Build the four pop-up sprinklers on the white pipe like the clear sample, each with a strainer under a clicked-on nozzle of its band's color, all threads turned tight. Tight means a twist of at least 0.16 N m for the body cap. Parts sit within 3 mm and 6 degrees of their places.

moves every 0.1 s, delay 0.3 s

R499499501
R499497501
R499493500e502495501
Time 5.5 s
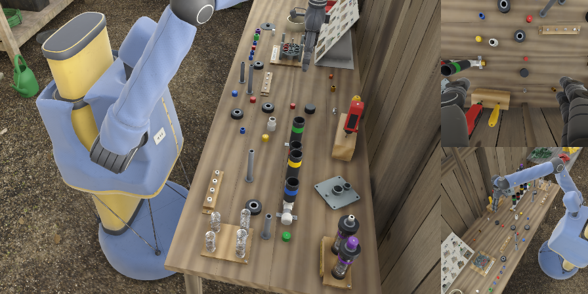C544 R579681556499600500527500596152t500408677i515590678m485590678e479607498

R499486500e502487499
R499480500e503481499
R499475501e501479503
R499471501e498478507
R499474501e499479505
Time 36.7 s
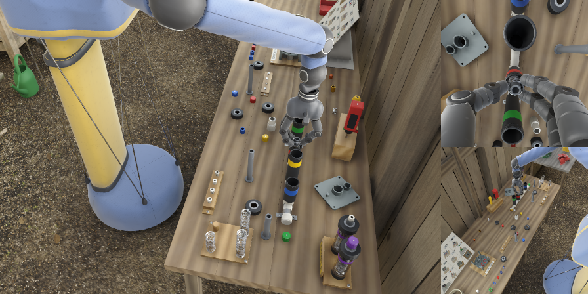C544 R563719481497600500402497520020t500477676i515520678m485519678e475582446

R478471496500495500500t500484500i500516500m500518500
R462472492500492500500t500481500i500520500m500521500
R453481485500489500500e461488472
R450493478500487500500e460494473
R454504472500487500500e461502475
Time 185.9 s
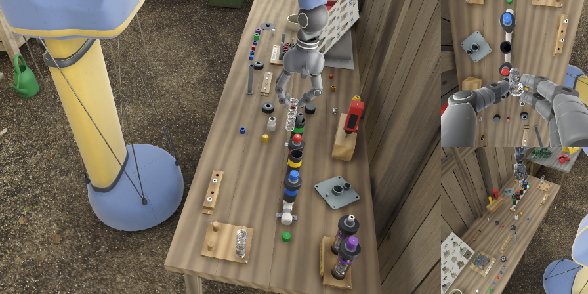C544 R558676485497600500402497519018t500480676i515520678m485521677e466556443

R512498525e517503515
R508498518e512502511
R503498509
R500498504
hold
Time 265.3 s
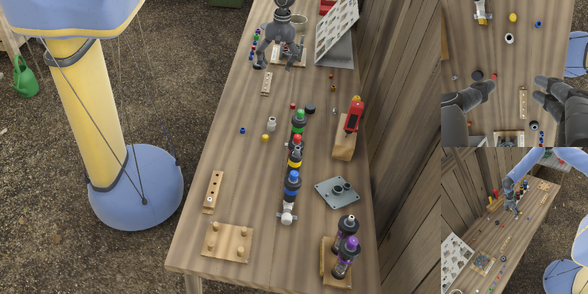C544 R551700570499600500404499530067t500455676i515544678m485544678e504574482

R495516553500502499500e519515543
R494517553e517517543
R495516552500501499500
R495518551500501499500
R495519551500501499500
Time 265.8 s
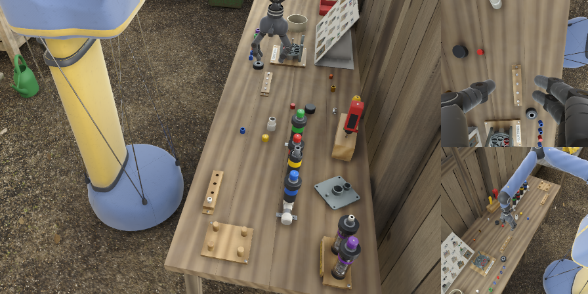C544 R549708598499600500405499532067t500455676i515544678m485544678e515582504

R495520551500502499500
R495521550
R495524550
R496525549500501499500e504521547
R495528546e502522546
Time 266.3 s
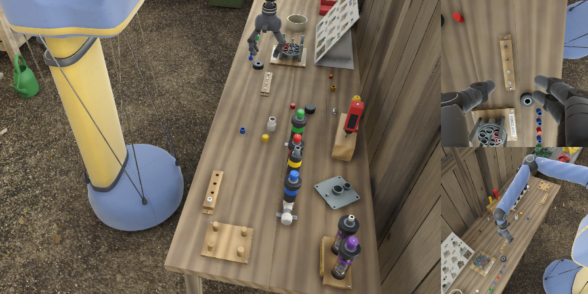C544 R548719625499600500406500534067t500454676i515544678m485544678e521593529

R495530543501501499500e499526541
R497528534e498524535
R497527524500501499500
R498523514
R499515507
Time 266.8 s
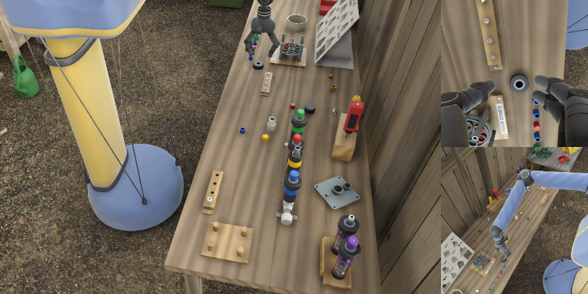C544 R546735648500600500407500536067t500454676i515544678m485544678e522604553

R499508501
hold
hold
hold
hold
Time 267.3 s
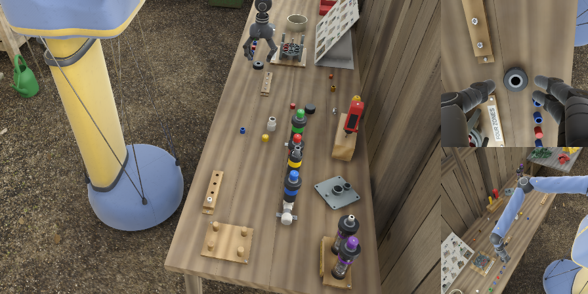C544 R546743652500600499407500536067t500454676i515544678m485544678e521610558

hold
hold
R499500500
hold
R499499500
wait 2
R499506501t500505500i500495500m500495500
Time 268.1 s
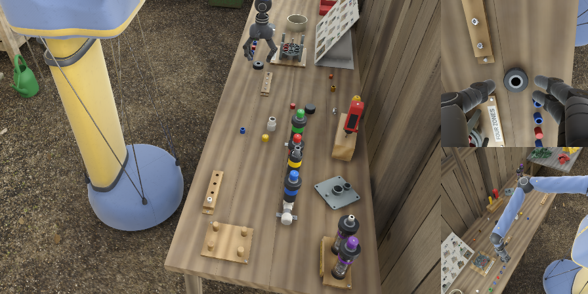C544 R546743652500600500407500536067t500454676i515544678m485544678e521610558

R499513501
R499515501t500505500m500495500
R499512501t500505500i500495500m500495500
R499510501t500505500i500495500m500495500
R499508500t500505500i500495500m500495500
Rt500505500i500495500m500495500
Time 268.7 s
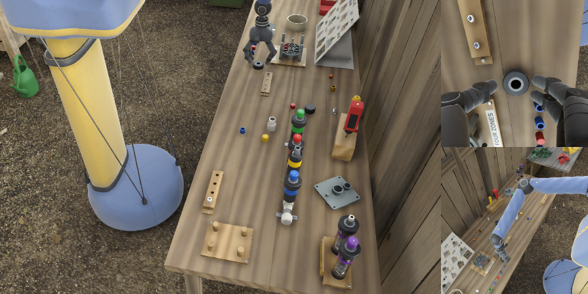C544 R546747652500600500407500536059t500459677i515540678m485540678e521613559

Rt500505500i500495500m500495500
Rt500501500i500500501m500499500
R499499501t500509497i500494498m500493498
Rt500518494i500487496m500486496
Rt500525491i500481494m500481494
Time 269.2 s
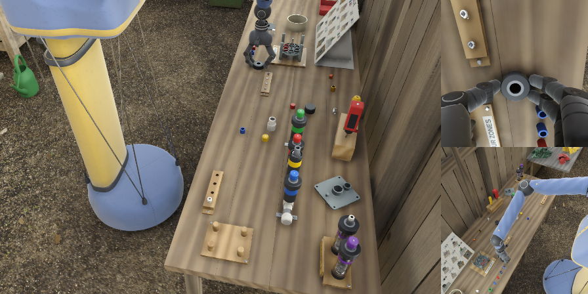C544 R546751652500600500407500536047t500465677i515534678m485534678e520616559

R499495500t500524492i500482495
R499489500i500481495m500481495
R499479498
R499468494500498500500
R500460487500496501500e505471482
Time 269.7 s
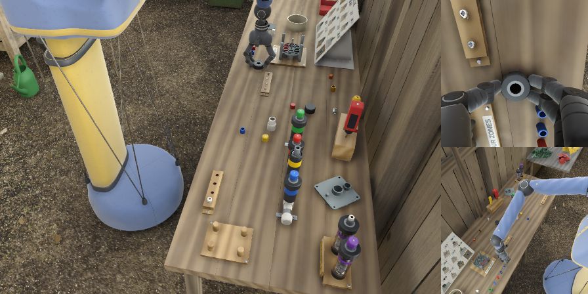C544 R546750652500600500407501536044t500467676i515533677m485533678e520615559

R501456477500493501500
R501457468500491500500
R502460460500489500500
R503465456500488501500
R503469454499487501500
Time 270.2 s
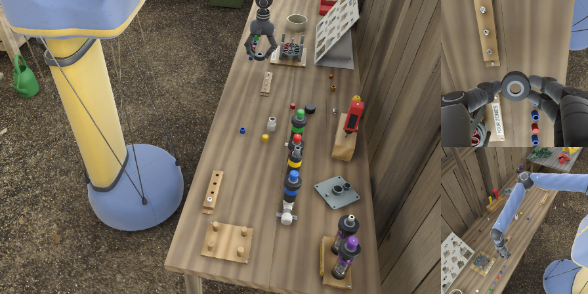C544 R546734646500600500405500531044t500467676i515533677m485533678e522603551

R503472453499486501500e495471458
R503475452499486501500e493473457
R503478451499486500500e490476457
R503480449499485500500e488478455
R502482449499485501500e486480455
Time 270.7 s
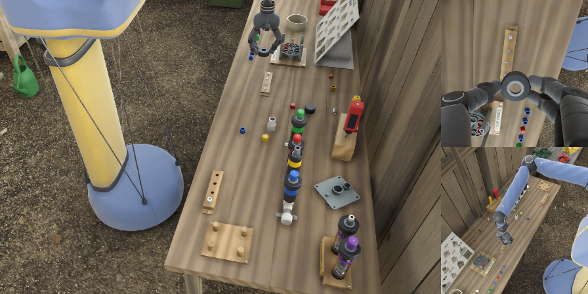C544 R548714620501600500400501506044t500467676i515533677m485533678e520583522

R504481449500485501500e485480458
R503486448499485501500e483483457
R504485447499485500500e481482458
R503486448499485500500e480484460
R503487448499485500500e479486461
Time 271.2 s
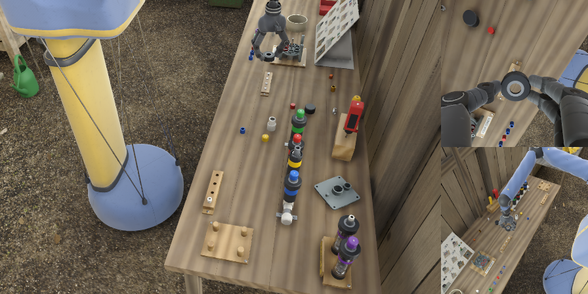C544 R549705592500600501402500478044t500467676i515533677m485533678e512571498

R503488447499485500500e478489462
R503490447499485500500e477490463
R503490447499485500500e477488467
R504491448499484500500e477489469
R503492447499484501500e476491469
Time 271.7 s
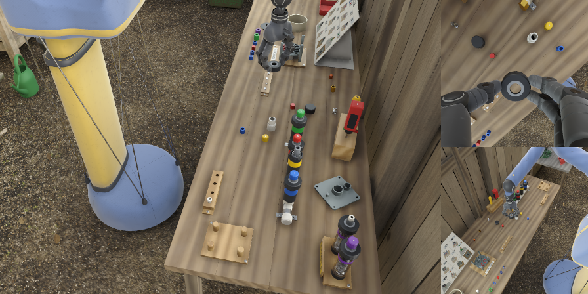C544 R551699566500600500411501454044t500467676i515533677m485533678e502565481

R503493447499485501500e477493472
R503494446499485500500e476493473
R504494446499485500500e476494474
R503495447499485500500e477495476
R504495446499484500500e477505474
